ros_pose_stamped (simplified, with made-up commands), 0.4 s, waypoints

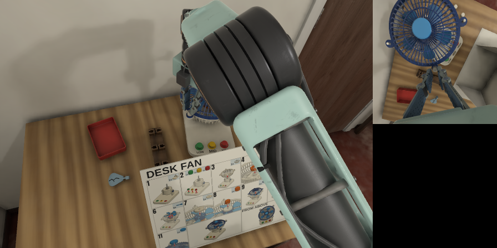R 613 95 193, -1 0 -100, -78 -63 0, 17. Base. Camera 124 242 807, 56 -16 -81, -21 -98 4
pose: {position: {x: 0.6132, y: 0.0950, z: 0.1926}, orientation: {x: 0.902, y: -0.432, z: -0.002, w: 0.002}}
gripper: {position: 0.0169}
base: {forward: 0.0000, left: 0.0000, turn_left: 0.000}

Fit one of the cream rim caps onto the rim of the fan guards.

pose: {position: {x: 0.6130, y: 0.0947, z: 0.1922}, orientation: {x: 0.902, y: -0.432, z: -0.003, w: 0.002}}
gripper: {position: 0.0001}
base: {forward: 0.0000, left: 0.0001, turn_left: 0.000}
